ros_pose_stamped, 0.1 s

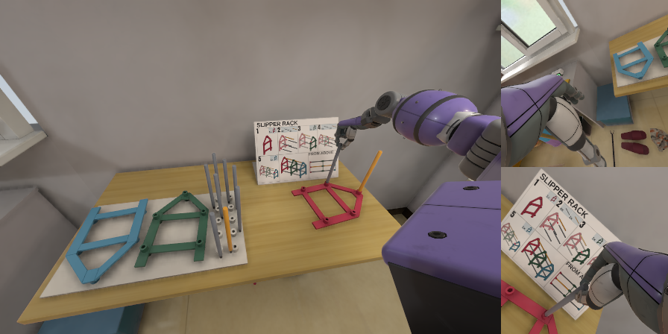R 445 -683 226, 4 -1 -100, 97 -23 4, 1, tips 16 35 124, 16 59 125, 7 45 62, -10 43 55. L 295 456 366, 0 0 -100, -100 0 0, 96, tips 15 12 123, 21 -106 124, 4 -106 125, -13 -107 122. Base. Head -34 38. Camera 139 -48 592, 65 -44 -62, -56 -83 0
right_pose: {position: {x: 0.4455, y: -0.6826, z: 0.2257}, orientation: {x: 0.784, y: 0.620, z: 0.012, w: 0.017}}
right_gripper: {position: 0.0014}
right_thumb: {thumb_x: 0.0156, thumb_y: 0.0354, thumb_z: 0.1240}
right_index: {index_x: 0.0159, index_y: 0.0586, index_z: 0.1248}
right_middle: {middle_x: 0.0068, middle_y: 0.0449, middle_z: 0.0624}
right_ring: {ring_x: -0.0100, ring_y: 0.0428, ring_z: 0.0553}
left_pose: {position: {x: 0.2950, y: 0.4561, z: 0.3660}, orientation: {x: -0.707, y: 0.708, z: -0.002, w: 0.000}}
left_gripper: {position: 0.0960}
left_thumb: {thumb_x: 0.0150, thumb_y: 0.0120, thumb_z: 0.1231}
left_index: {index_x: 0.0211, index_y: -0.1057, index_z: 0.1242}
left_middle: {middle_x: 0.0040, middle_y: -0.1062, middle_z: 0.1253}
left_ring: {ring_x: -0.0126, ring_y: -0.1069, ring_z: 0.1215}
base: {forward: 0.0000, left: 0.0000, turn_left: 0.000}
head: {pan: -0.593, tilt: 0.663}

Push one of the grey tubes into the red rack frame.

right_pose: {position: {x: 0.4456, y: -0.6827, z: 0.2246}, orientation: {x: 0.784, y: 0.620, z: 0.012, w: 0.018}}
right_gripper: {position: 0.0000}
right_thumb: {thumb_x: 0.0176, thumb_y: 0.0514, thumb_z: 0.1179}
right_index: {index_x: 0.0179, index_y: 0.0446, index_z: 0.1198}
right_middle: {middle_x: 0.0068, middle_y: 0.0451, middle_z: 0.0632}
right_ring: {ring_x: -0.0099, ring_y: 0.0424, ring_z: 0.0556}
left_pose: {position: {x: 0.2951, y: 0.4562, z: 0.3658}, orientation: {x: -0.707, y: 0.708, z: -0.002, w: 0.000}}
base: {forward: 0.0000, left: -0.0002, turn_left: 0.000}
